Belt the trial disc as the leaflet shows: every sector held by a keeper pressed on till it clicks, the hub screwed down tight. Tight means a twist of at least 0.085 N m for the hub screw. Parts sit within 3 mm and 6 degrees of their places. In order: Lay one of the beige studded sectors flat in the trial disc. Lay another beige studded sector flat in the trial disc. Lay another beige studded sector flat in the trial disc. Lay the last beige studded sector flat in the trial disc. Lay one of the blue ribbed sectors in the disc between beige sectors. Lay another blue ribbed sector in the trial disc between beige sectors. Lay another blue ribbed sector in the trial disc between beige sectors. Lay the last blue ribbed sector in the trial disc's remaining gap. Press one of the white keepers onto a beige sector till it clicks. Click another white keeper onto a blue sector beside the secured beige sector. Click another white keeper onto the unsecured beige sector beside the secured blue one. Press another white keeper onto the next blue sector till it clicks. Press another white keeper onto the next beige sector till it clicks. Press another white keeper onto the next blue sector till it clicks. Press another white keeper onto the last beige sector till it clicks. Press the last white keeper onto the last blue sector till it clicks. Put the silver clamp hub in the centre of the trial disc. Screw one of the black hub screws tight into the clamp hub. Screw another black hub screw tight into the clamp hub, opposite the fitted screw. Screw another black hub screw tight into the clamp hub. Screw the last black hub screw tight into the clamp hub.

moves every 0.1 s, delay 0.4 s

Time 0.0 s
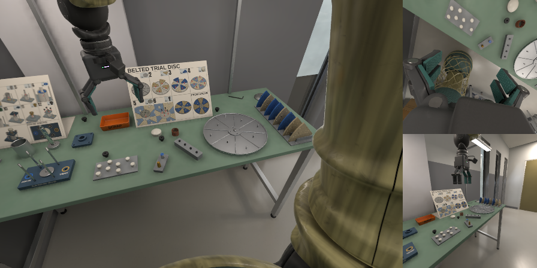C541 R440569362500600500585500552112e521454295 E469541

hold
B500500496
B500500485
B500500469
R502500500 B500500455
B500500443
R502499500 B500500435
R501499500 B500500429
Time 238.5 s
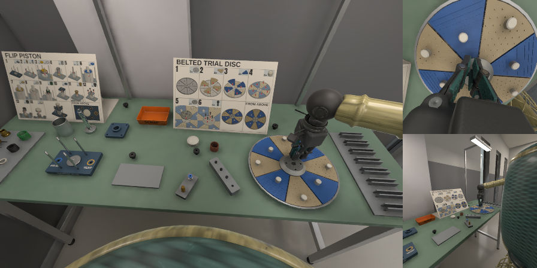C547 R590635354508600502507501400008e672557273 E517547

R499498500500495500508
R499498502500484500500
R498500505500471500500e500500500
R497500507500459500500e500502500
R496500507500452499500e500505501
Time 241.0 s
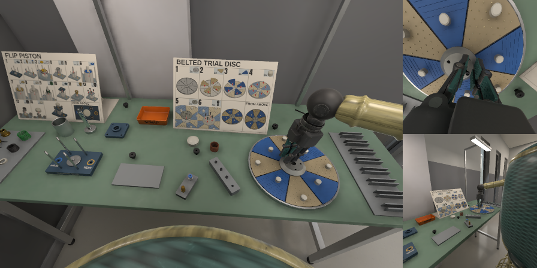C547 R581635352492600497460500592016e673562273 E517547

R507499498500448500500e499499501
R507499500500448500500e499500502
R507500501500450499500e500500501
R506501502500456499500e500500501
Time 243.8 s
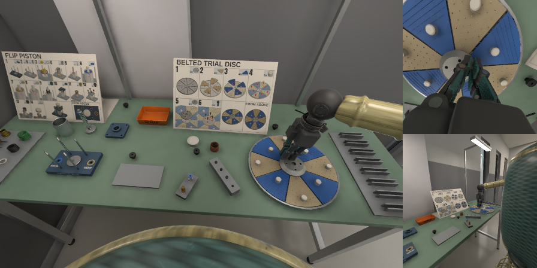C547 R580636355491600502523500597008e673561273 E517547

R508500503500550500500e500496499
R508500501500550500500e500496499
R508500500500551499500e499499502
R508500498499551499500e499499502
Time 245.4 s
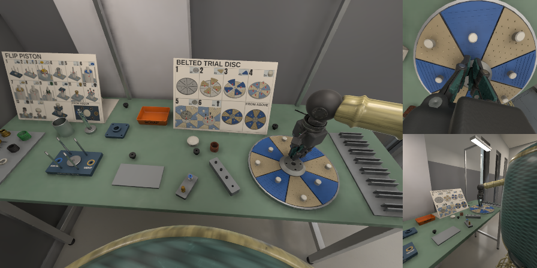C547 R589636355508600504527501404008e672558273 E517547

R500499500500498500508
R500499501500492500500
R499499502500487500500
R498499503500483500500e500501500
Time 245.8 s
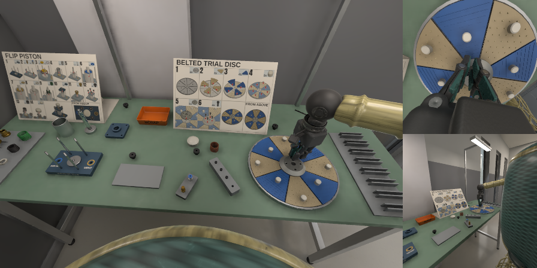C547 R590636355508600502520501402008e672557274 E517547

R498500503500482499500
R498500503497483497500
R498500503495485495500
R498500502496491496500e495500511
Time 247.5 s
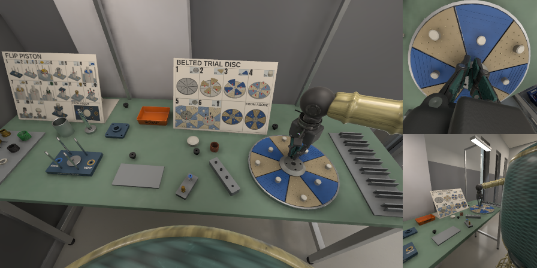C547 R589636357512599501555494417008e670557278 E517547

R500520499500506499500
R501519499500508498500
R501519498500509497500
R501519499500509497500
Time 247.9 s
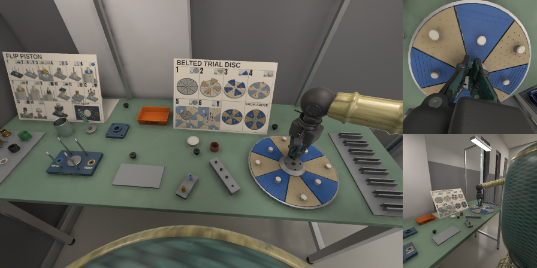C546 R589636358511599500555494417008e670557278 E517547

R500519499500508498500
hold
R500519500
hold
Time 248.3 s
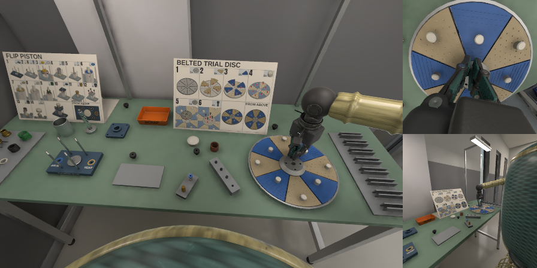C546 R589636357510599500547495412008e671557278 E517547

R500519500
R500518500500501497514e499509505
R500510500500501497511
R500501500
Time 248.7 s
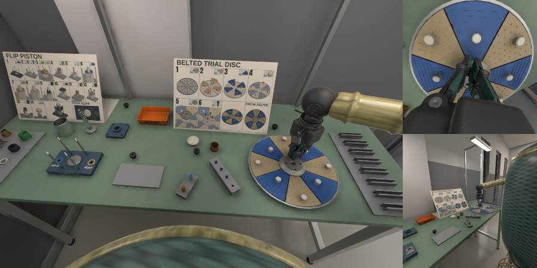C546 R589636357510599499543495410008e671556278 E517547

R497489498500497498500
R491479497501491499497e498490501
R480482494501481500500e497493504
R472493492501471500500e495497509
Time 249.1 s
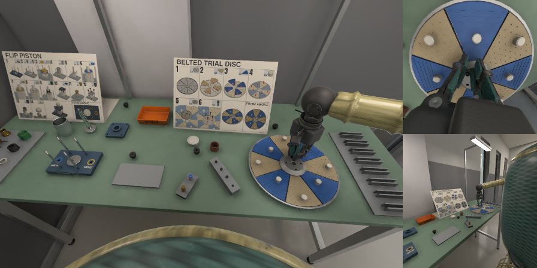C547 R589636356511599498543494410017e670556277 E517547

R467499491501464500500e493498512
R464500490501461501500e492497513
R462500488500459501500e492499514
R462499489500460501505e492501515
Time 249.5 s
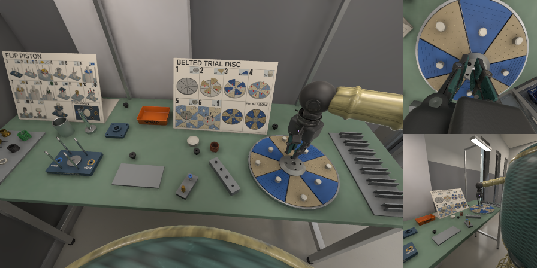C547 R580630353511599504570495429017e669554279 E517547

R462500489501460501500e492502515
R462500489501460502500e492500514
R462500488500460502497e490501516
R462499489500460501500e487500519
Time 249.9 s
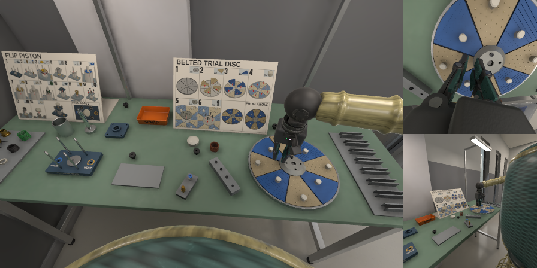C547 R566630349507599509596495474020e665553286 E517547

R462499489499459501500e487501520
R462499489499460502500e486502520
R463500488499460502500e484502521
R462500488499459502500e482503523
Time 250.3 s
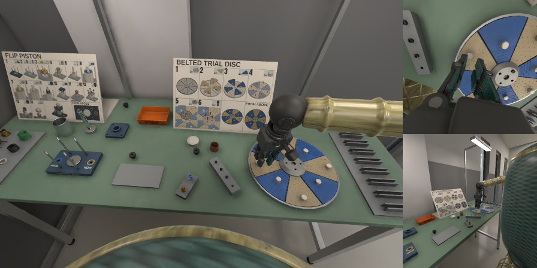C547 R550629344499599512594497533019e660553293 E517547

R462500488499460502500e481504524
R463500489499461502500e478505525
R468500490500465502500e479505522
R473502491500471501500e483504519
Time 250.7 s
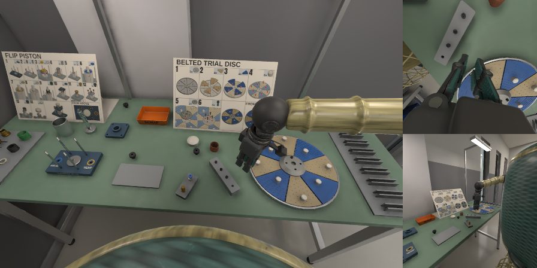C547 R534629339491599508559499581019e653553303 E517547

R483507494500482501500e488507513
R492512498500491501500e494511507
R498509500e499507502
hold
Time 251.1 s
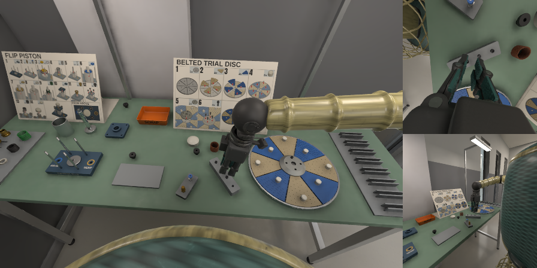C547 R520629335488599502511500599019e644555313 E517547

hold
hold
R500506500
R500512500
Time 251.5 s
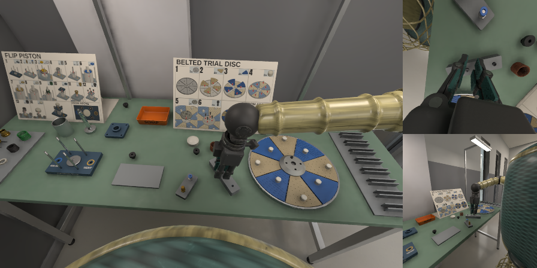C547 R518633334487599501502500600019e642557314 E517547

R500513500
R500510500
R500506499
hold
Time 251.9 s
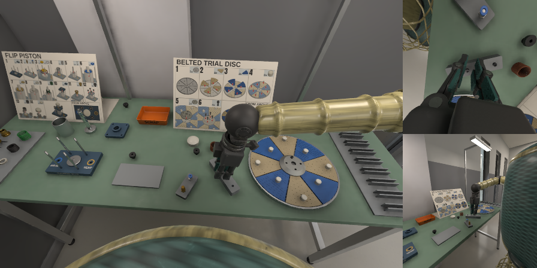C547 R518635334487599501503500600019e642558315 E517547

hold
hold
hold
R499500500500500500481
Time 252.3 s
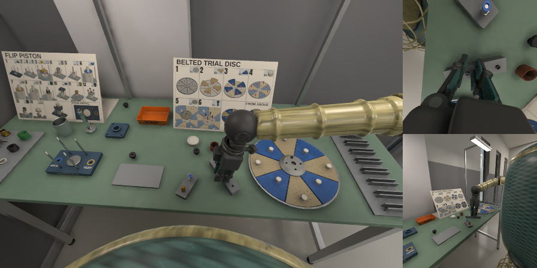C547 R518638334487599501503500600019e642560315 E517547

hold
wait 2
R500496500e502501499
R500488500e502497498
R500480500500499500500e501490497
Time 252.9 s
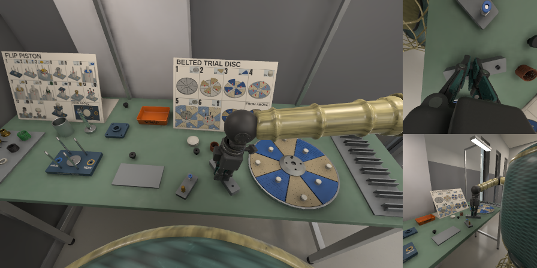C547 R518638334487599501503500600008e642559315 E517547

R501476500e501486496
R506477501499495500500e506488492
R513482501499488500500e510492488
R522489501500479500500e518500482
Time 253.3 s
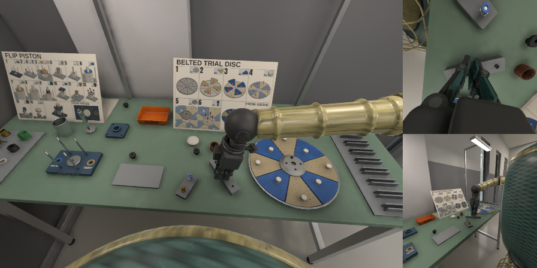C547 R518633334486599501502499600008e643558314 E517547

R532496501500471500500e525507476
R539499501500465500500e527510472
R543500501500462499500e527511471
R544500502500461499500e523509472
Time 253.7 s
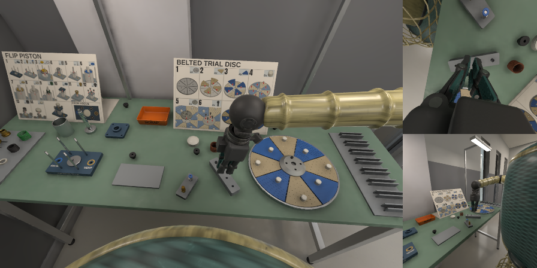C547 R522626334487599499490500599008e647555309 E517547

R544499502500460499500e523506471
R544499502500459499500e521506472
R545499502500460499500e518506473
R545500503500460499500e516505474
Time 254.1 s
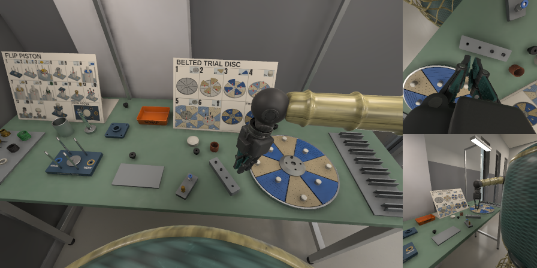C547 R539625335489599493441499581008e659559296 E517547

R544499502500460499500e515504474
R544499502500460499500e514503474
R544499503500460499500e514502473
R541500503500463499500e512502475
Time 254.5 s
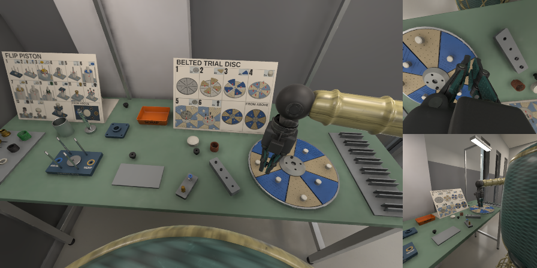C547 R558625336495599488406499534008e667562284 E517547

R535500502500468499500e510503478
R524504502500477499500e507504485
R512510501500487500500e504506492
R504510501
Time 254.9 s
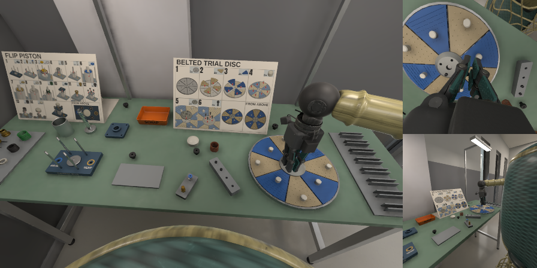C547 R577624337503599488403500476008e674563272 E517547

R501505500
hold
R499500500
hold
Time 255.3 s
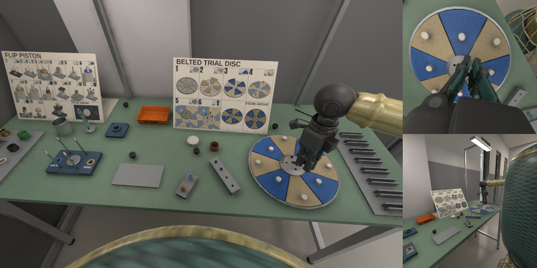C547 R586627337506599489414500450008e676565268 E517547

hold
hold
R500502500500499499500
R500505500
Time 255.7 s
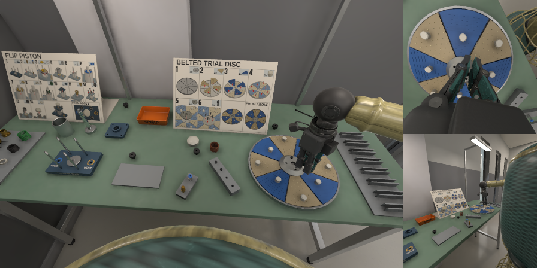C547 R586628337506599489414500450008e676566268 E517547

R499506500
R499505500
R499505500
R500506500
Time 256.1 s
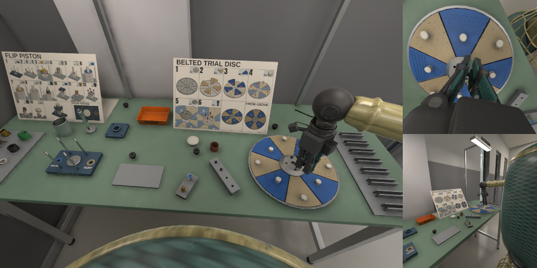C547 R587630337507599489414501449008e676566268 E517547

R500499500
R500495501
hold
R499500500
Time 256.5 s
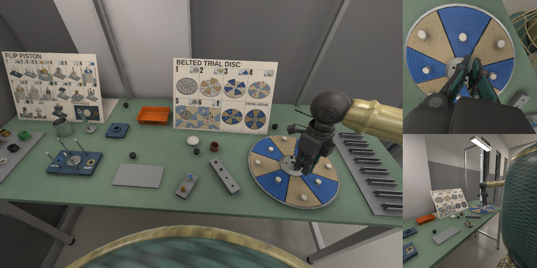C547 R586632338507599489414501449008e676566268 E517547

hold
hold
hold
hold
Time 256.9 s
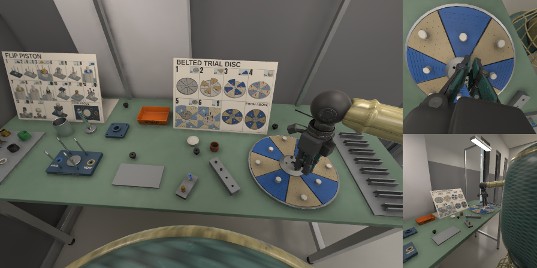C547 R586630338507599489414501449008e675566268 E517547

R500499499
R500501499
R499503499
R499505500
R499505500
R500505500
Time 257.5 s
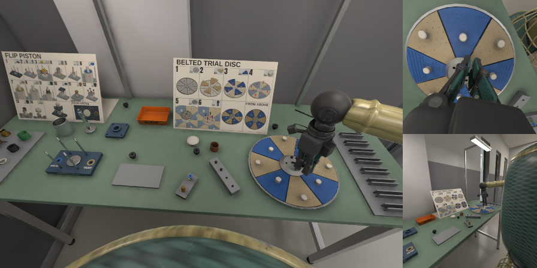C547 R587631337507599489414501449008e676566268 E517547

R500505500
R500505500
R499504500
R499503500
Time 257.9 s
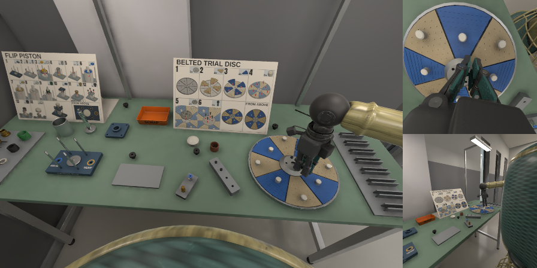C547 R586633337507599489414501449008e675566268 E517547

R499503500
hold
R499500500
hold
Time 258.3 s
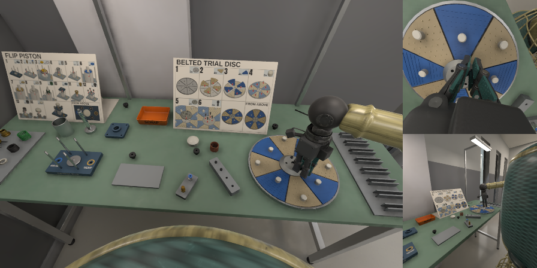C547 R587634337507599489414501449008e675567268 E517547

hold
hold
hold
hold
R499500500500501500500
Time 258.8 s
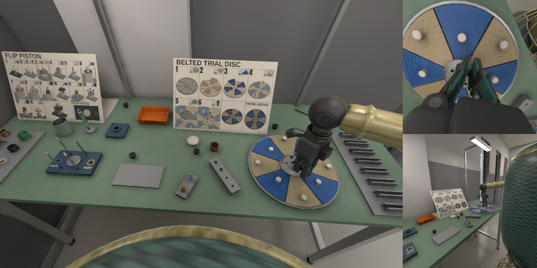C547 R586634337507599489414501449007e675567268 E517547

R499500500500504500500
R497500499500516500500
R495500499500529500500e501500498
R493500499500540500500e501502498
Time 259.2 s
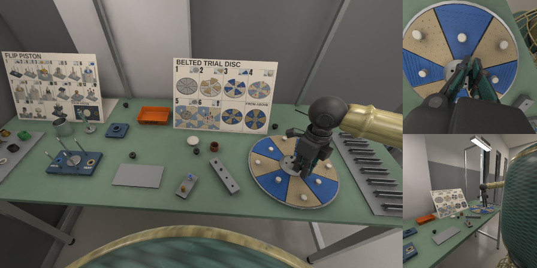C547 R586634337507599489414501450007e675567268 E517547

R491500500500549500500e501503498
R491500502501553500500e502501495
R491500504501553500500e502502495
R492500505500552500500e502503495
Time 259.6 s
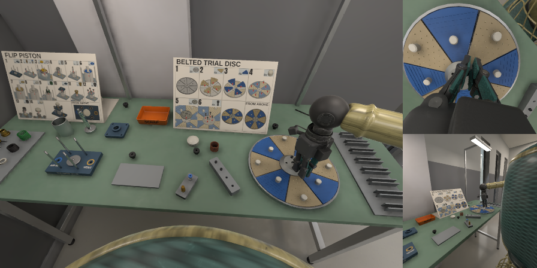C547 R585634337502599488401501486007e676566268 E517547

R493500506500552501500e501499495
R495500507501551500500e503499492
R496500508501551500500e501499495
R497500509501551500500e503500493
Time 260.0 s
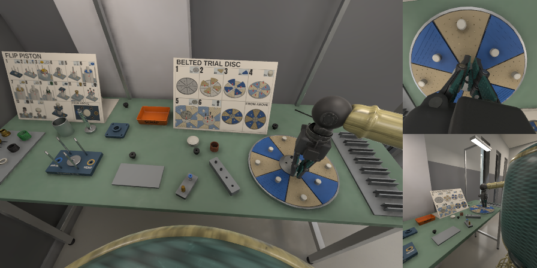C547 R581635338493599490420501560008e676568266 E517547

R499500509500550500500e502499495
R500500509500548500500e501501497
R502500508501548500500e500498497
R503500508501549500500e501496496
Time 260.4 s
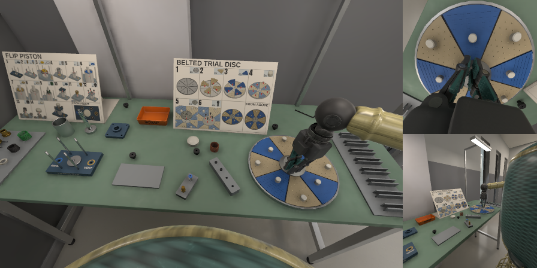C547 R580634341487599499493500600007e677567264 E517547

R505500507500549500500e501499497
R506500506500548500500
R507500505500549499500e501498500
R507500504500549499500e499498503
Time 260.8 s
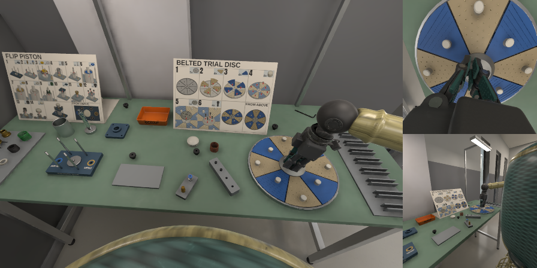C547 R580634344489599507554500584007e678566262 E517547

R508500502500549499500e499498503
R508500500500548500500e498500504
R508500499500549499500e498500506
R507500497500549499500e498498506
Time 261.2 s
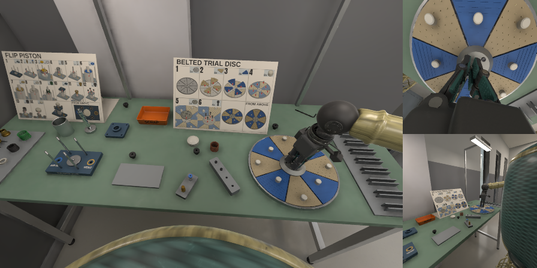C547 R583634346496599513596501527007e678565262 E517547

R507500496500550500500e497500506
R506500495500551500500e497498506
R505500494500551500500e497497506
R503500493500547500500e497501506
